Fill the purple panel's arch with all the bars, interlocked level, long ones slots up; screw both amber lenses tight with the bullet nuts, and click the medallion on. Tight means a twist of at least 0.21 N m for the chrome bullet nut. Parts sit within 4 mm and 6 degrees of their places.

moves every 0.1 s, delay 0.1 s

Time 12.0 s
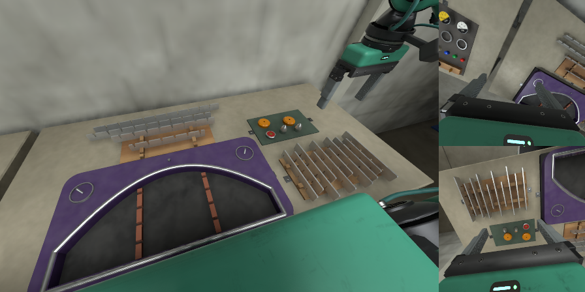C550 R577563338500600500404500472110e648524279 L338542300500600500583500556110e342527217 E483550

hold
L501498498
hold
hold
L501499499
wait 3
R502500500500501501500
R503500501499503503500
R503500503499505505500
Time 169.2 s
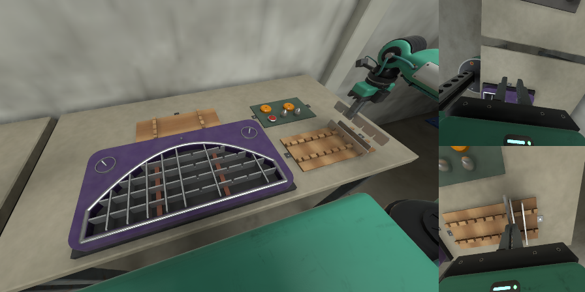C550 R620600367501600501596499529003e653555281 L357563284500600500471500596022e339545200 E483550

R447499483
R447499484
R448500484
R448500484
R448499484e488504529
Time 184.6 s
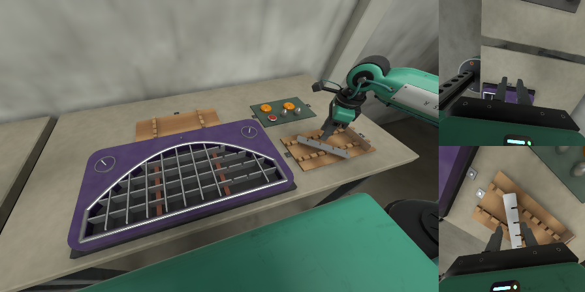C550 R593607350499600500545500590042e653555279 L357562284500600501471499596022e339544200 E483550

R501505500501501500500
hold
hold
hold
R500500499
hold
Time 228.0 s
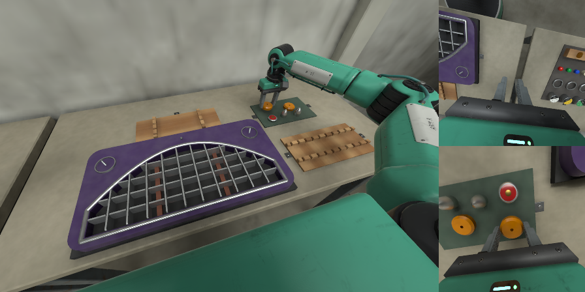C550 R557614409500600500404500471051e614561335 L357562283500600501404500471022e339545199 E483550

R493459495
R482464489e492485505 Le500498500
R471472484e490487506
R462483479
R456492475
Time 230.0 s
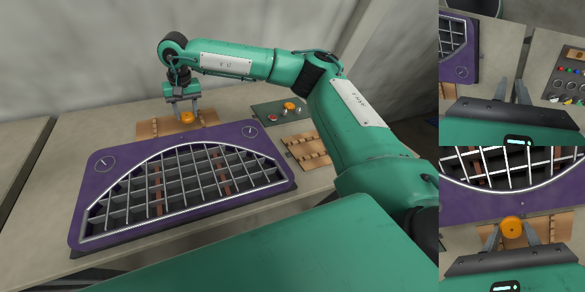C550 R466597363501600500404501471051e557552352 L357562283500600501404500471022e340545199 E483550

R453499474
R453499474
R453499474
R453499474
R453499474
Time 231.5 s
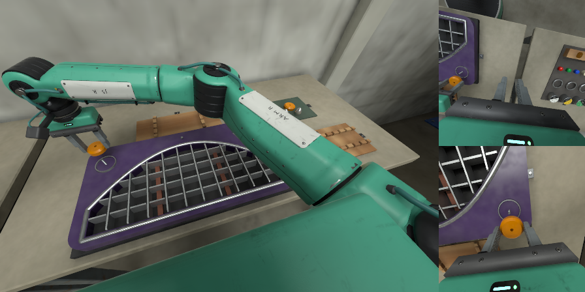C550 R405600332500600500404500472051e498551333 L358562283500600501404500471022e340544200 E483550

hold
hold
hold
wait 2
R501498500
hold
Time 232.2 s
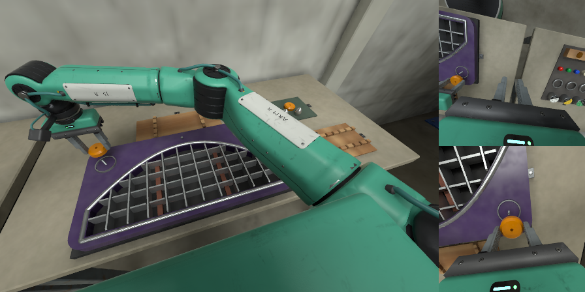C550 R405601332500600500404500472051e498552333 L358562283500600501404500471022e340544200 E483550

hold
R502499499
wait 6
R504500493
R507503487
R508507486
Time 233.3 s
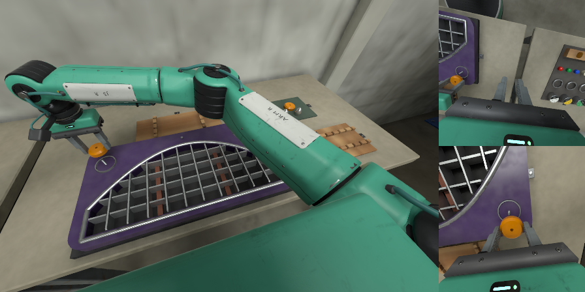C550 R405601330500600500404500472051e499552333 L358562283500600501404500471022e340544200 E483550

R507510488
R504513492
R502515497
R501515500
R501512500
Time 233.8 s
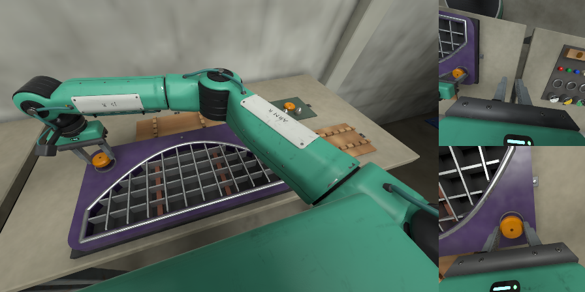C550 R407607326500600500404500471051e500555334 L358562283500600501404500471022e340544200 E483550

R502507500
R502503500
hold
R501500500
hold
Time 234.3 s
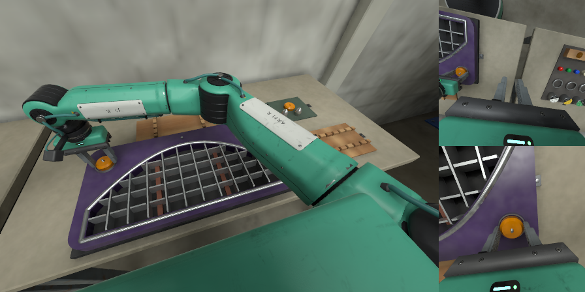C550 R407611326500600500404500471051e500557335 L358562283500600501404500471022e340544200 E483550

hold
R501500500500500500511
R501499500
hold
hold
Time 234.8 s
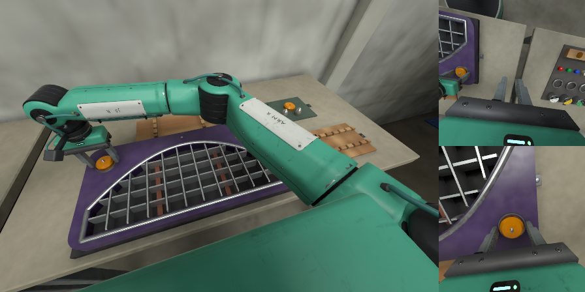C550 R407611327500600500404500471062e500557334 L358562283500600501404500471022e340544200 E483550

hold
hold
hold
R502492499
R502484499
R503478500
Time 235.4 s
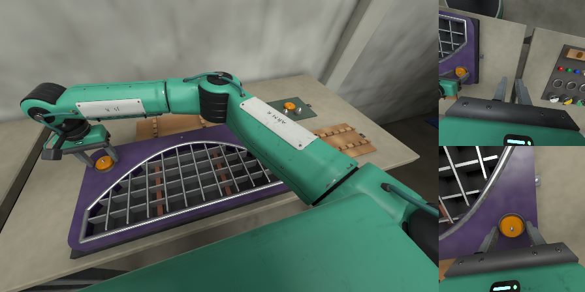C550 R407608326500600500404500471062e500556334 L358562283500600501404500471022e340544199 E483550

R507478502
R518485508
R530494514500501500500
R544498521
R553499525500501500500
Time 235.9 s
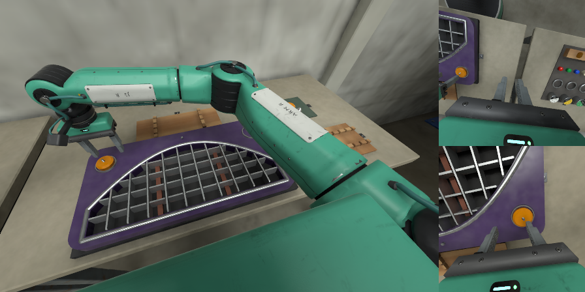C550 R419602332500600500404500472062e512553342 L358562283500600501404500471022e340544200 E483550

R558499528500501500500
R560499528500501500500
R560499528
R560499528500501499506
R560499528500502499500
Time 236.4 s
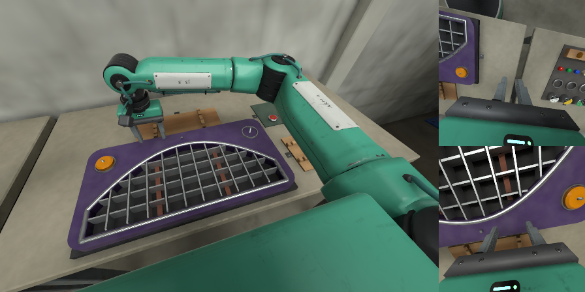C550 R450602347500600500403500474063e543554352 L358562283500600501404500471022e340544199 E483550

R560499529
R560500529
R560500528500501500500
R559499528
R559499529500501499500
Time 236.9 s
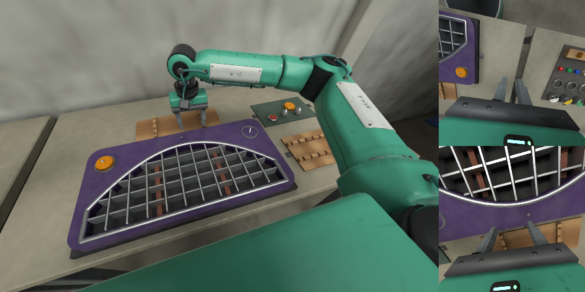C550 R479602360499600500403499476068e569555352 L358562283500600501404500471022e340545199 E483550

R559499528500501499500
R560499528500502500500
R559499528
R559499528
R559499528501501499500e538497482
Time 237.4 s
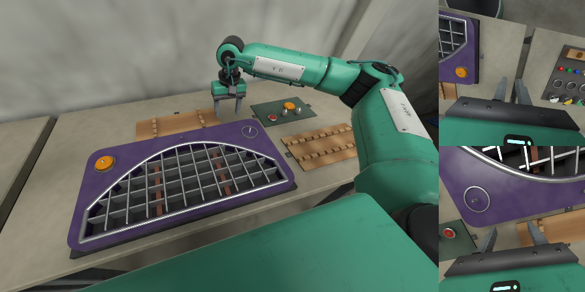C550 R514602377500600500403499478068e600557343 L357562283500600501404500471022e340545199 E483550

R559500528
R559499528500501500500
R559499528500502500500
R559499529
R559500528
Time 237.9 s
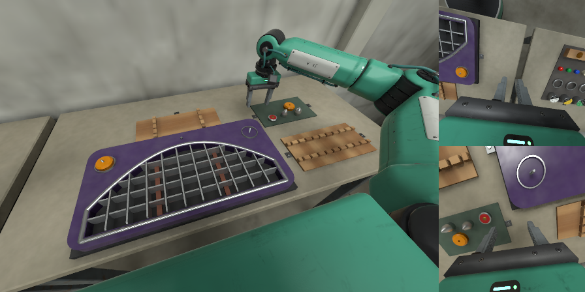C550 R543602391500600500402500480068e614556335 L357562283500600501404500471022e340545199 E483550

R559500528500501500500
R558499528e513496488
R555499527501501500500
R550499524
R540502519501501499500
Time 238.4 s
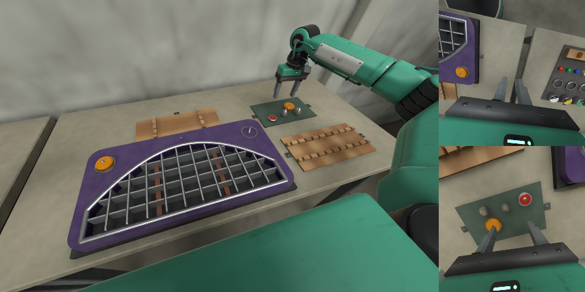C550 R576603406499600500402499482068e624556327 L357562283500600501404500471022e339545199 E483550

R529504514
R516508507
R507511503
R502509500500501500500
R500505499
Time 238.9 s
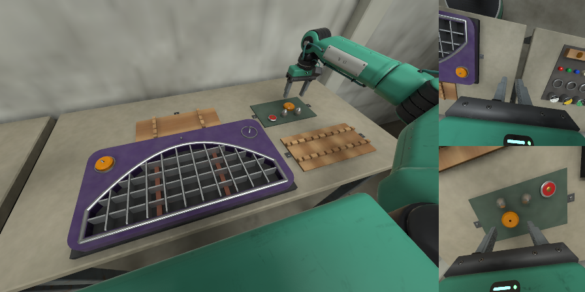C550 R585607410500600500402500483068e624558326 L357562283500600501404500471022e339545199 E483550

hold
hold
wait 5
R499499499
hold
hold
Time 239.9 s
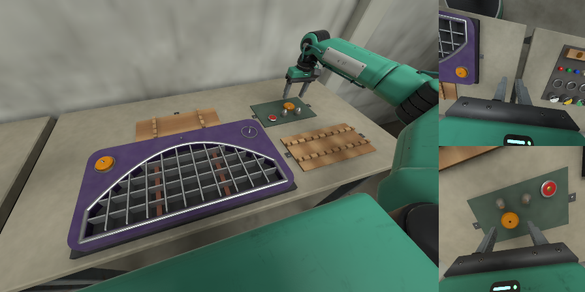C550 R584608410500600500401500483068e624558326 L357562283500600501404500471022e339545199 E483550

hold
R502505500
R503511502
R503518503
R503522503
R502521501
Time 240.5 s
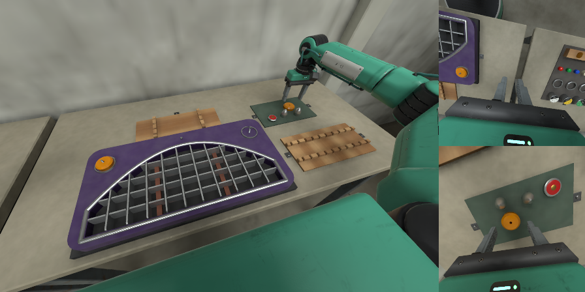C550 R585614412500600500401500483068e624560327 L357562283500600501404500471022e339545199 E483550

R501517500
R500512499
R500509499
R500505499
hold
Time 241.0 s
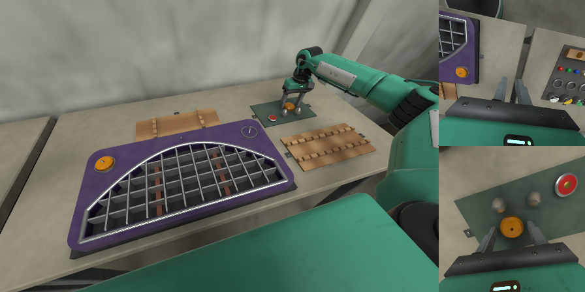C550 R586621412500600500402500483068e624562327 L357562283500600501404500471022e339545199 E483550

R500500499
R500499499500500500474
hold
hold
hold
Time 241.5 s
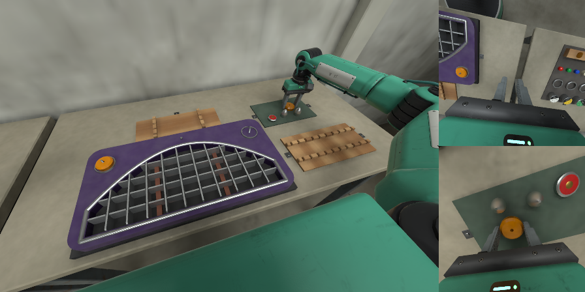C550 R586622412500600500402500483051e624563327 L357562283500600501404500471022e339545199 E483550

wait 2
R500496499
R500492499
R501481499
R500471499
R499463497
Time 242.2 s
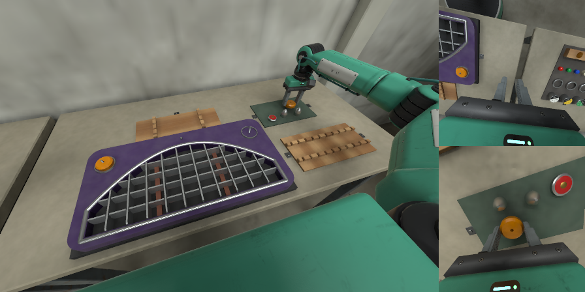C550 R586615412500600500401500483050e624561327 L357562283500600501404500471022e339545199 E483550

R495460495
R487462489
R478469483e499487500
R469479476
R463489471500499500500
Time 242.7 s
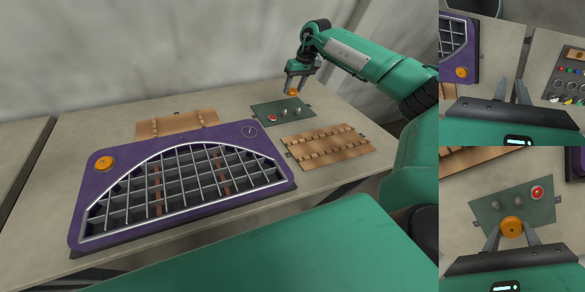C550 R576597405500600500401500483050e625554326 L357562283500600501404500471022e339544199 E483550

R459496469
R458499468
R457499467
R457499467
R457500468499500500500
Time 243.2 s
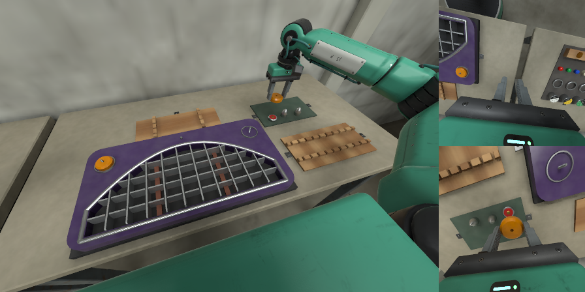C550 R553596389500600501402500482050e623554328 L357562283500600501404500471022e339544199 E483550

R457500468
R458500469e483496513
R462500471e484497512
R468500475
R476501481
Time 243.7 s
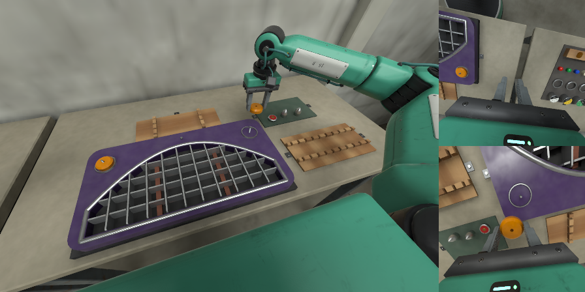C550 R532597374500600500402500482050e615554334 L357562283500600501404500471022e340545199 E483550

R485504488
R493508493
R498508497
R500505499
hold
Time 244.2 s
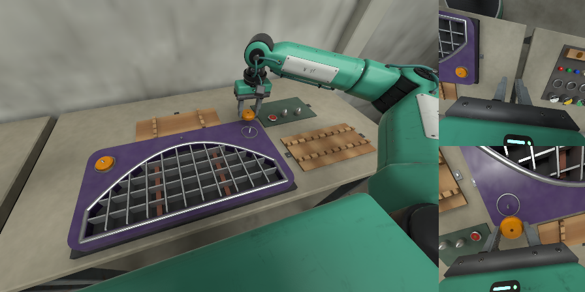C550 R527600371500600500402500482050e612556336 L357562283500600501404500471022e340545199 E483550

hold
hold
hold
hold
R502499500
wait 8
R503501493
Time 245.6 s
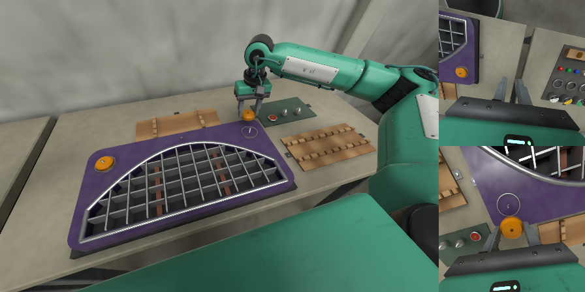C550 R527600371500600500402500482050e613556336 L357562283500600501404500471022e340545199 E483550

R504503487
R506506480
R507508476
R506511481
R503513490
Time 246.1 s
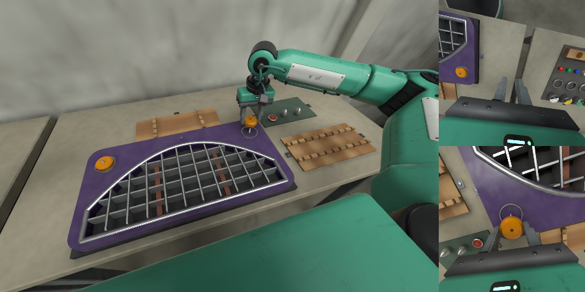C550 R529604362500600500402500482050e617557333 L357562283500600501404500471022e340545199 E483550

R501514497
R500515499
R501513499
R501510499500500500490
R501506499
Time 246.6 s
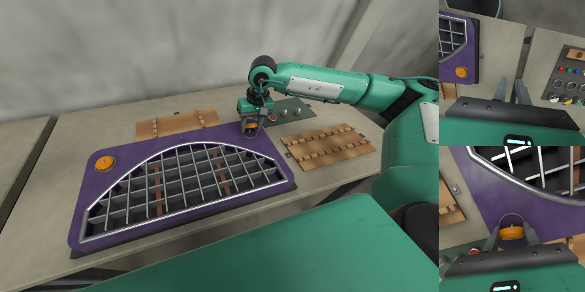C550 R529611361500600500402500482049e618560332 L357562283500600501404500471022e340545199 E483550

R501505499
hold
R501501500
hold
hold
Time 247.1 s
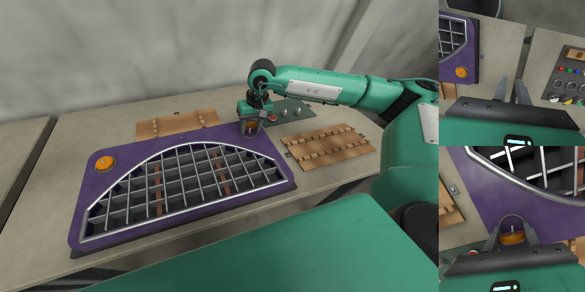C550 R530612361500600500402500482049e618561332 L357562283500600501404500471022e340545199 E483550

hold
hold
R501501499500500500512
R501500499
hold
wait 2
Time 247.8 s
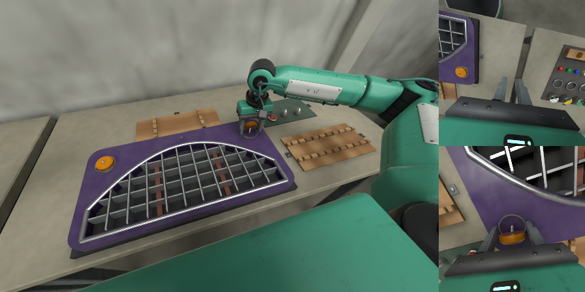C550 R529612361500600500402500482062e618561332 L357562283500600501404500471022e340545199 E483550

hold
R501499500
R501497500500500500503
R501494501
R500492501e500494501
R500491501
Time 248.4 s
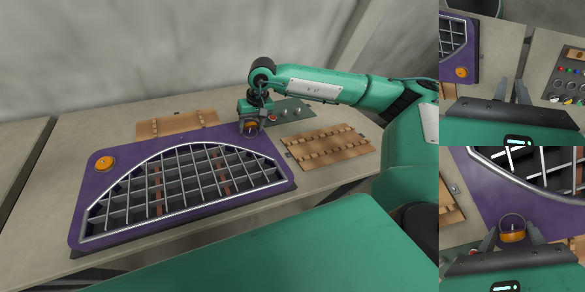C550 R529611361500600500402500482065e618560332 L357562283500600501404500471022e340545199 E483550

R500492501
R501494501
hold
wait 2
R500499500
R500499500500500500477
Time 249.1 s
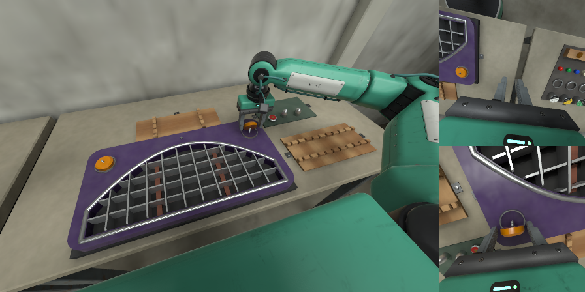C550 R529608362500600500402500482065e617558333 L357562283500600501404500471022e340545199 E483550

hold
hold
hold
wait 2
R501499501500500500490
R500497502
